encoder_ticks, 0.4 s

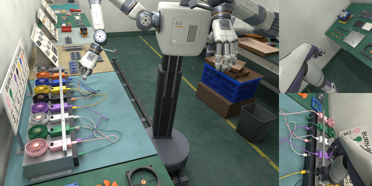R joints 19 130 -68 138 12 -33 91, 285 -535 239, -7 -33 -94, 98 -22 1, 25, tips 17 19 106, 16 74 108, 7 44 74, -10 41 66, -21 40 59. L joints 104 12 -74 81 66 -96 64, 606 -15 498, 0 0 -100, -100 0 0, 96, tips 15 12 123, 21 -106 124, 4 -106 125, -13 -107 122, -28 -104 102. Torso joints 792. Base. Camera 1285 -321 791, -84 6 -54, 4 100 5
2265,3523,1279,3615,2185,1667,3083,25,17,19,106,16,74,108,7,44,74,-10,41,66,-21,40,59,3226,2188,1208,2972,2795,950,2779,96,15,12,123,21,-106,124,4,-106,125,-13,-107,122,-28,-104,102,792,0,0,2048

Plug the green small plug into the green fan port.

2266,3534,1274,3621,2191,1666,3084,25,17,19,107,16,74,108,7,44,73,-10,41,66,-22,40,58,3227,2189,1208,2974,2795,949,2781,96,15,12,123,21,-106,124,4,-106,125,-13,-107,122,-28,-104,102,792,0,0,2048
